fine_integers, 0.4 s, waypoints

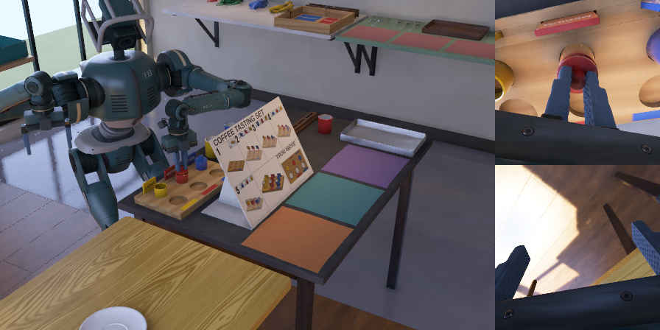R 284 -374 213, -1 -1 -100, 25 97 -1, 110. L 414 11 78, 0 1 -100, 6 100 1, 15. Base. Camera 1945 -839 1007, -71 52 -47, 59 80 0
28403,-37432,21335,-4024,-31096,115,11000,41382,1124,7798,-898,-31394,-175,1467,0,0,0

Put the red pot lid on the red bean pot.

28403,-37430,21337,-4023,-31097,117,11000,41383,1115,7108,-900,-31394,-167,1026,13,-8,0
